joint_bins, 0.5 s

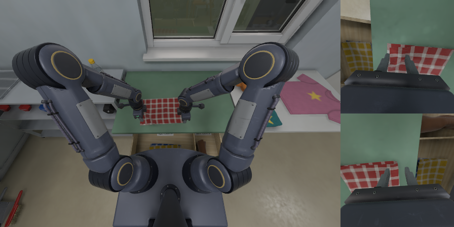R joints -16 40 5 117 -42 39 -36, 377 -90 825, 0 -5 -100, -100 -7 0, 40. L joints -9 35 -8 117 -29 34 -58, 393 187 817, -3 0 -100, 100 7 -3, 42. Torso joints 484. Base. Head 0 60. Camera 39 0 1481, 50 0 -87, 0 -100 0

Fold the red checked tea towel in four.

119 130 123 126 140 122 162 103 137 138 146 107 122 141 88 97 128 128 128 128 128 128
